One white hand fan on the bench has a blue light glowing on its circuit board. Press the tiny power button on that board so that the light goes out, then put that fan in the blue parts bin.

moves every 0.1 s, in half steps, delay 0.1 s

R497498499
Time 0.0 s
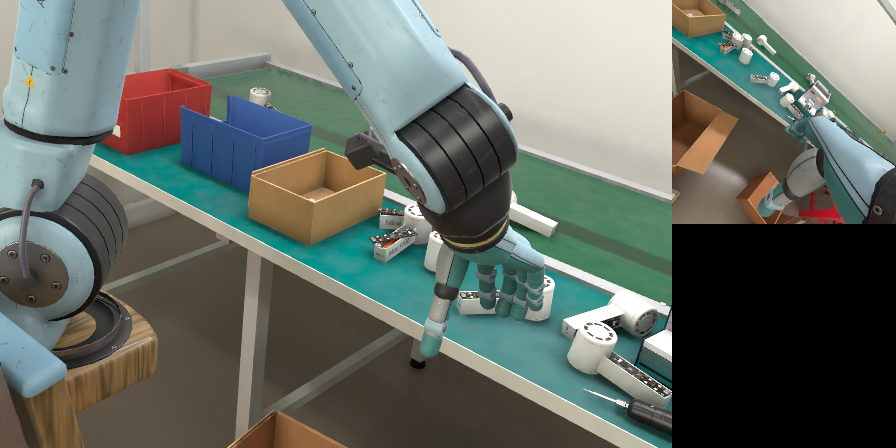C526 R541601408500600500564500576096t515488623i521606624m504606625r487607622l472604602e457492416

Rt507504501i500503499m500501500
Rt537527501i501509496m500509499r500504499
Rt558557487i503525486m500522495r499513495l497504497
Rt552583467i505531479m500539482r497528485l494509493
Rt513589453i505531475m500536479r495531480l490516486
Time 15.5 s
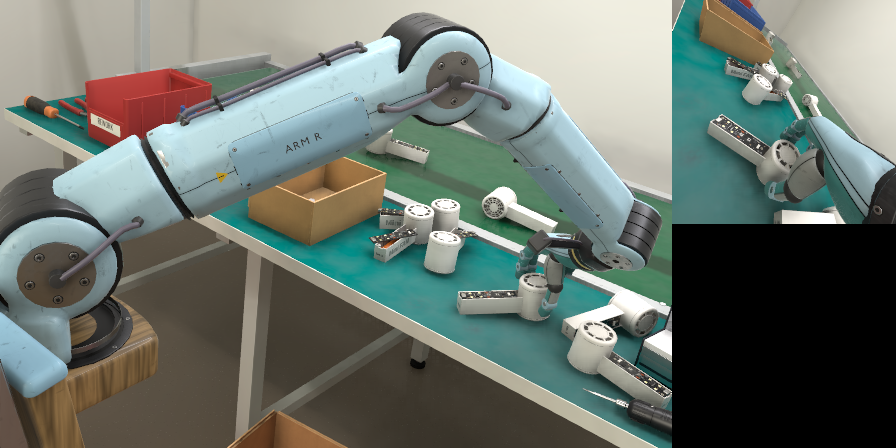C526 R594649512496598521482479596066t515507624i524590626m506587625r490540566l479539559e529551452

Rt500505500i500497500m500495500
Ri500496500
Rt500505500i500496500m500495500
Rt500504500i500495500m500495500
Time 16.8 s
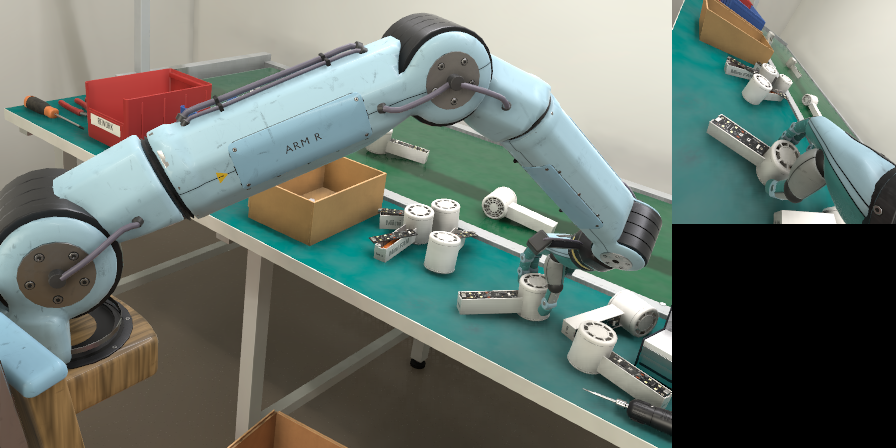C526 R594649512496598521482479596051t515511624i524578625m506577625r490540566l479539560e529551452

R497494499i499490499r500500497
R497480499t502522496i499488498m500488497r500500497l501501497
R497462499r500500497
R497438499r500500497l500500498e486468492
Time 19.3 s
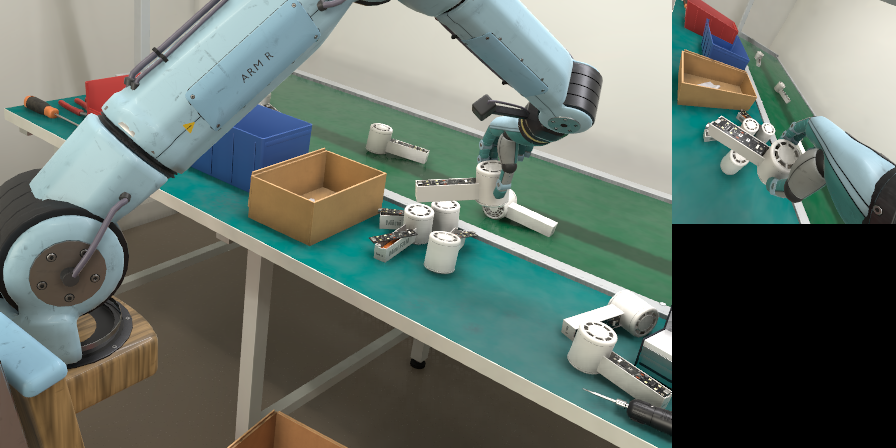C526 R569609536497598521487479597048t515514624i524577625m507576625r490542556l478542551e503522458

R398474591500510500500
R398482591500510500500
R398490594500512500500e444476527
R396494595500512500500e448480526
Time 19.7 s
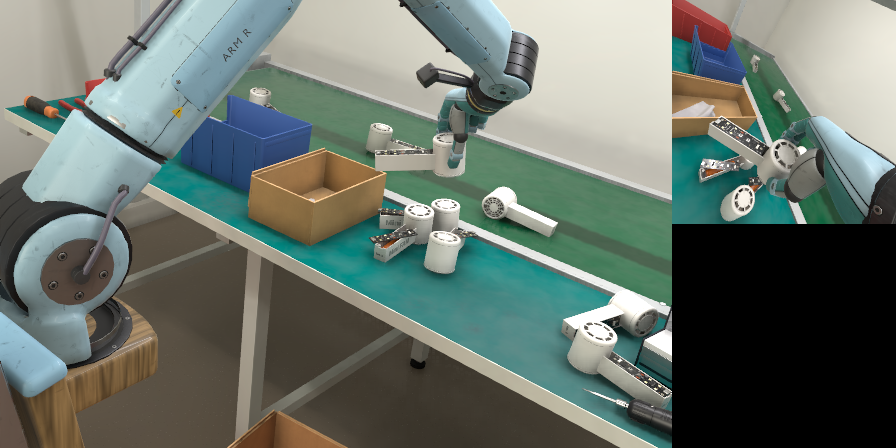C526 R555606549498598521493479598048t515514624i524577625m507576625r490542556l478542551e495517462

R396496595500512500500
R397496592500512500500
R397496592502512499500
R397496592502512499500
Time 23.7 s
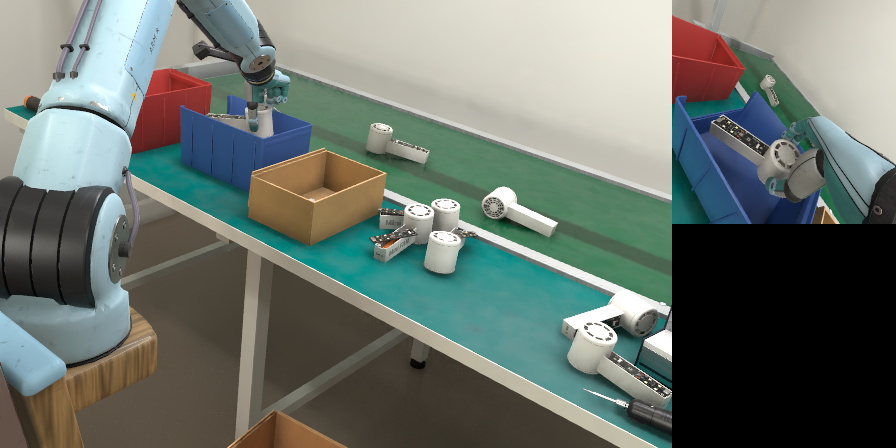C526 R473629626504598520519479596048t516514624i524577625m506576625r490543555l478542551e443537508

R501582497e561536517
R499562498e555530514
R499548498e546526510
R499536498t501523496
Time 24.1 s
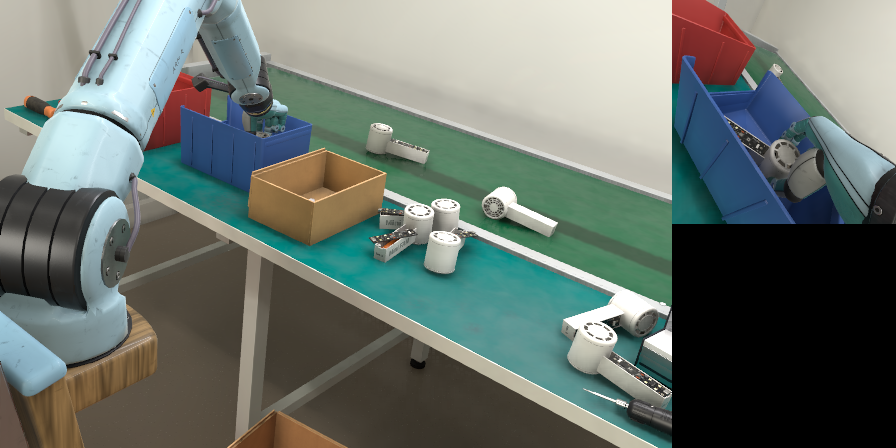C526 R473643626504598520519479596048t516514624i524577625m506576625r490543555l478542551e453543511

R501530497
R499518498
R499506498
hold
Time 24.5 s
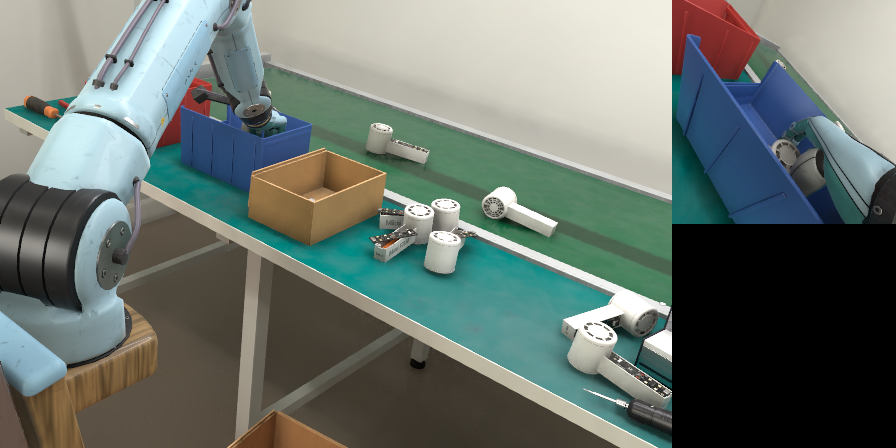C526 R473648626504598521519479596048t516514624i524577625m506576625r490543555l478542551e458547512

hold
R499500498
hold
Rt500512499i500494500m500495499
Rt501500500i500499500m500499500
Rt500499500i500501500m500501500
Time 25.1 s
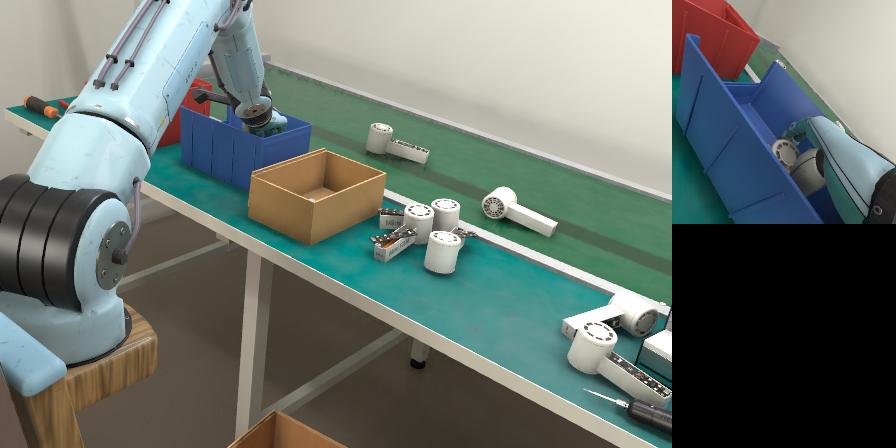C526 R474648626504598521519479596049t516513624i524577625m506577625r490543555l478542551e459547512

hold
Rt500499500i500501500m500501500
Ri500501500m500501500
R499498498t500495500i500505500m500505500r500500501
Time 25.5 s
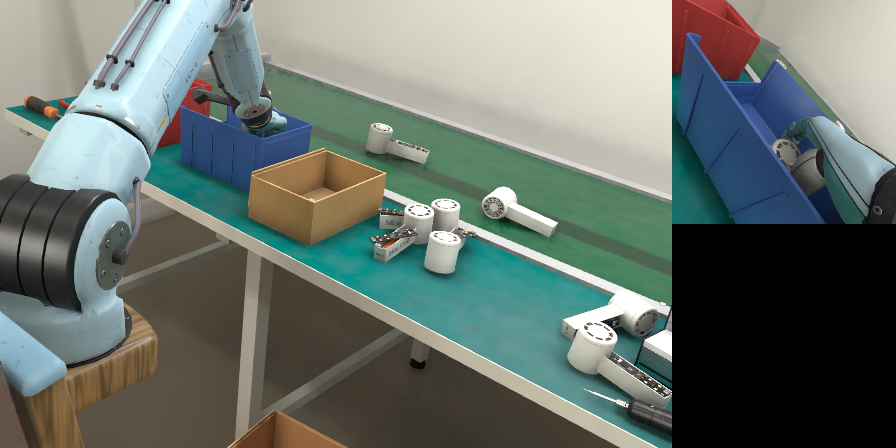C526 R473648626504598520519479596052t516511624i524579625m506578625r490543555l478542551e459547512

Rt500493500i500509500m500511500r500499502l500499501
Rt499494500r500498506l501498505
Rt499497500r500499504l500498504
Ri500502500r500499506l501498506
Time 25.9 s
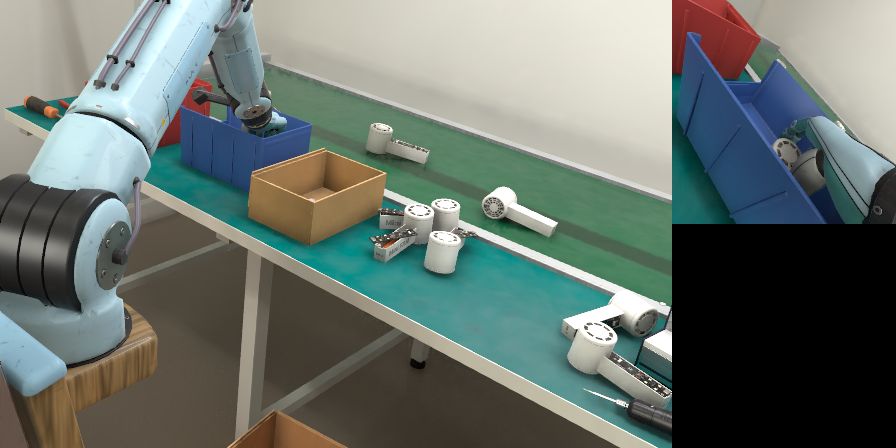C526 R473648626504598520519479596068t516505624i524587625m506588625r490541559l478540554e459547512

Rr500499505
R499486498r500499505l501499504
R499468498r500500502
R499440498r500500501
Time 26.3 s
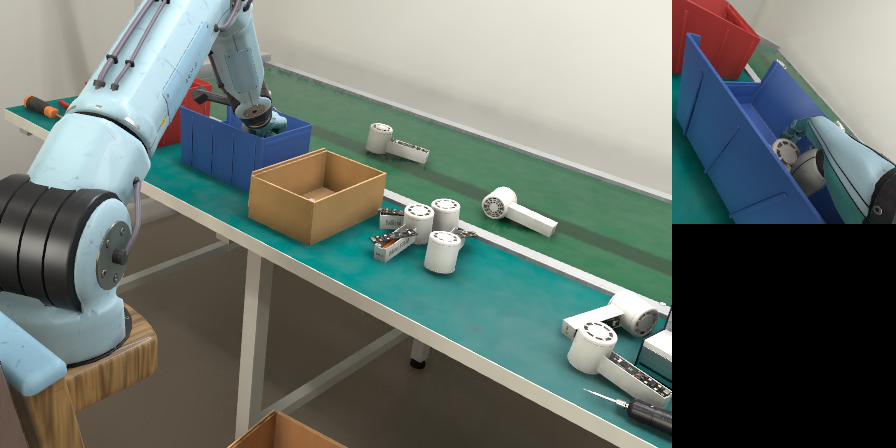C526 R473647626504598521519479596069t515505624i524588625m506589625r490540565l479539559e458546511

R501412497
R498390497
R499376494e414450477
R496376481t500497500i500504500m500503500e428442466
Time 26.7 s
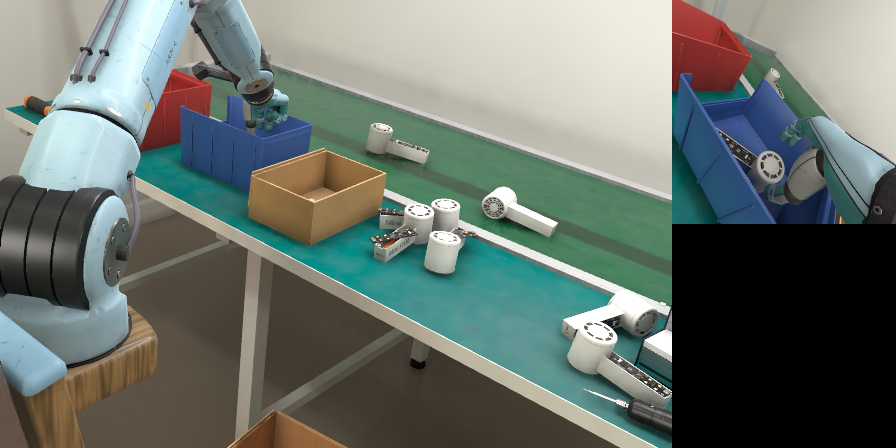C526 R473634625504598521519479596069t515505624i524588625m506589625r490540566l479539559e450541510

R494380459t500496500i500505500m500505500e451428450
R490398436t500497500i500503500m500503500e471418436
R487416419t500495500i500504500m500505500e486414427
R488440421t500497500m500502500e496426430
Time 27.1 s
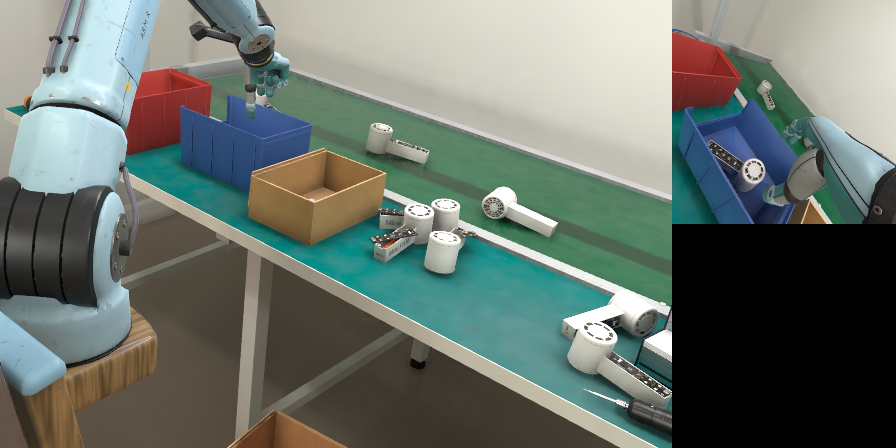C526 R472615619504598521519479596076t515501624i524592625m506593625r490540566l479539559e440530502

R489456434t500494500i500506500m500505500e498442443
R494474455t500494500i500506500m500506500e501464462
R495484475i500505500e498482480
R497494488e498494492
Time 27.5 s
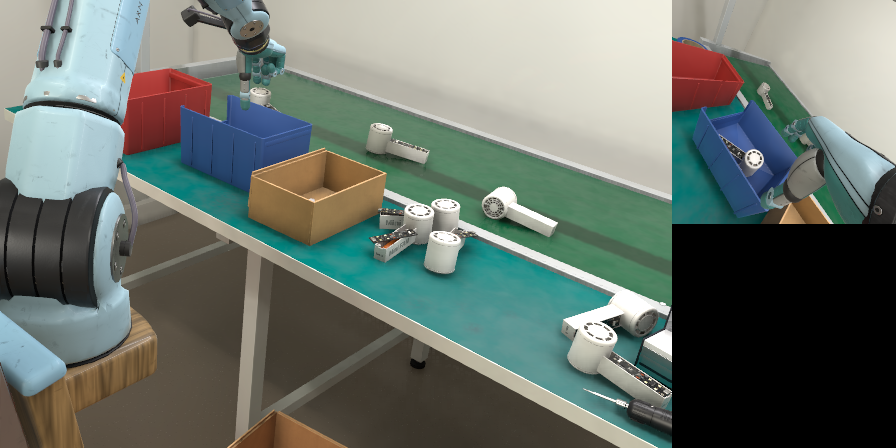C526 R471609609504598521519479596090t515494624i524600625m506599625r490540566l479539559e440519492

Re497500499
hold
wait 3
R497498499
hold
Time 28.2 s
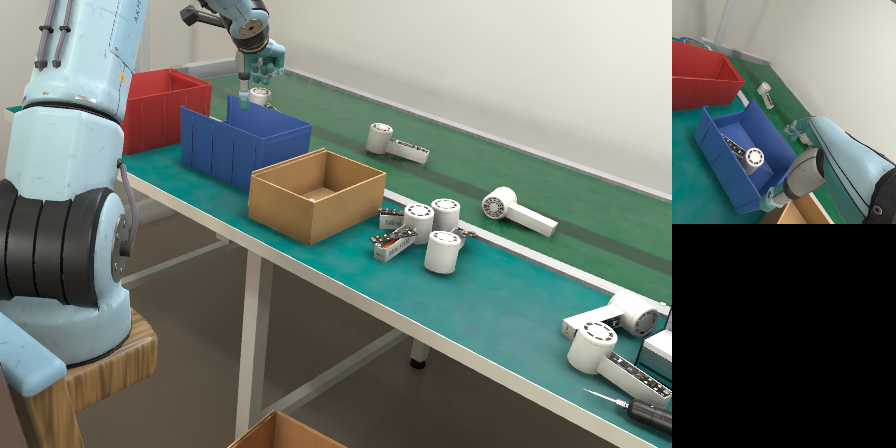C526 R470608608504598521519479596093t515493624i524601625m506601625r490540566l479539559e440518491

hold
hold
hold
hold
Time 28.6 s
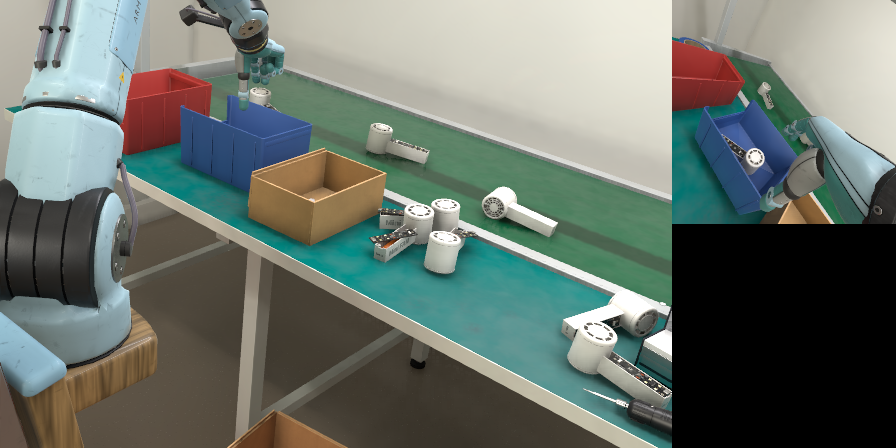C526 R470609608504598521519479596093t515493624i524601625m506601625r490540566l479539559e439518491

hold
hold
hold
R499496498
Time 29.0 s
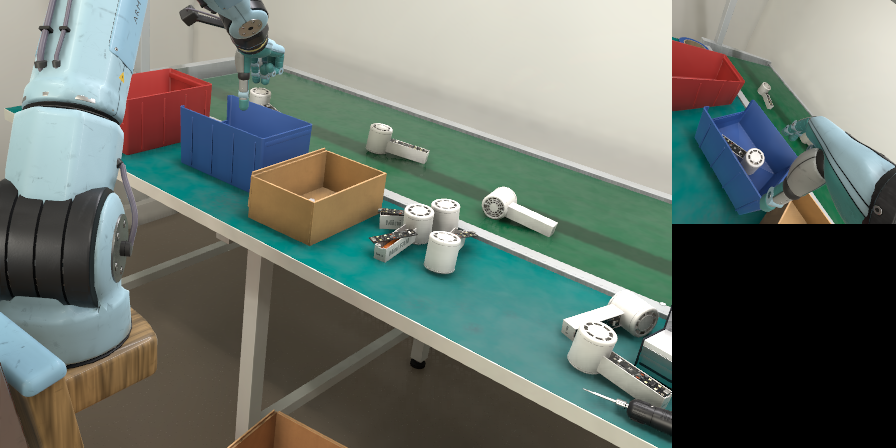C526 R470609608504598521519479596093t515493624i524601625m506601625r490540566l479539559e440518491

done
